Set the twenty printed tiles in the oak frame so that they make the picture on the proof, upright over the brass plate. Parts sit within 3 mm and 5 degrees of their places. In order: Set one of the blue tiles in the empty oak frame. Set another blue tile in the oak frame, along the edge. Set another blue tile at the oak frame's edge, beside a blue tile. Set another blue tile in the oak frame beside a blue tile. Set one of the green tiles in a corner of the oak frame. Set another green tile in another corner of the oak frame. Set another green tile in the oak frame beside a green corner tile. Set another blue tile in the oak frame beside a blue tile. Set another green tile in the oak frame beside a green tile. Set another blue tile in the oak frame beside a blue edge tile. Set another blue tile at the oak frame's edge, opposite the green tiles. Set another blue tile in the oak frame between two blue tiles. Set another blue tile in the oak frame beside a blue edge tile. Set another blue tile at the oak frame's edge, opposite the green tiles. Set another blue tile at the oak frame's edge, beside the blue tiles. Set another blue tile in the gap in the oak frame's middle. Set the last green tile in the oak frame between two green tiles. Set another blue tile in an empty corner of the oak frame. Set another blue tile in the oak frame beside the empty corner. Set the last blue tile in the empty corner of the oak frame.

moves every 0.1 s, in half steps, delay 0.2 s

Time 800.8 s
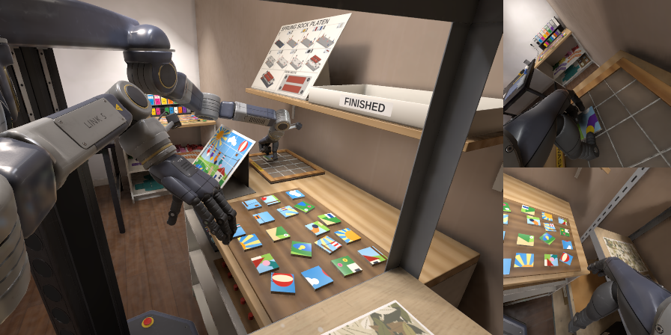C523 R476571350500600500596500473096t515488623i521606624m504606625r487607622l472604602e450527279 L526609538500600500538500407029t516482607i516423608m506455564r490458558l478459552e459543501

L497504497
hold
L498498499
hold
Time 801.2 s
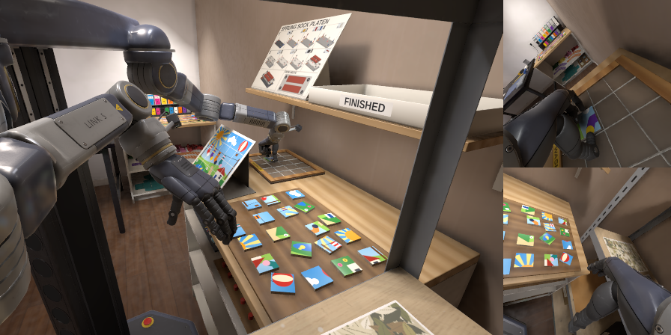C523 R476571350500600500596500473096t515488623i521606624m504606625r487607622l472604602e450527279 L526611538500600500538500407029t516482607i516423608m506455564r490458558l478459552e460544500

hold
Lt500498499i500502499
L498494499t500501500i500501500
L496492499t500502500i500498500
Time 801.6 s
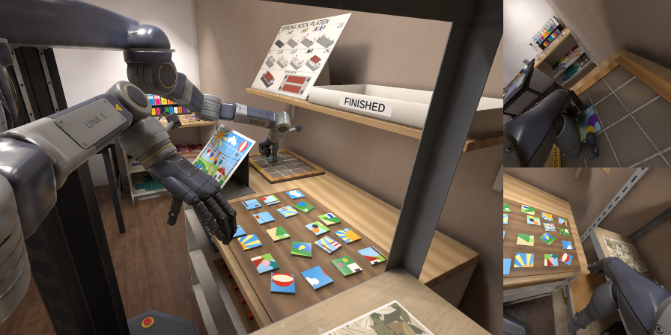C523 R476571350500600500596500473096t515488623i521606624m504606625r487607622l472604602e450527279 L526611538500600500538500407029t516482607i516423608m506455564r490458558l478459552e460544500

L496490499t499503502i499497503
L498486499t499505504i499495505m500501502r500501502l500500501
L500484496m500501505r500500503l501502503
L506484483500504500500t500503503i500499502m500501507r500500504
